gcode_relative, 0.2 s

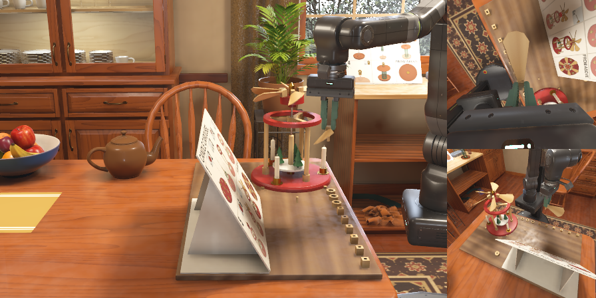R 408 326 1032, 0 0 -100, 100 -9 0, 11. Base. Camera 375 1691 1382, 21 -93 -29, -98 -21 -1

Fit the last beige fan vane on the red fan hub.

G91 G1 X15.9 Y-40.0 Z30.7 A0.5 B-0.4 C12.2 S0.0
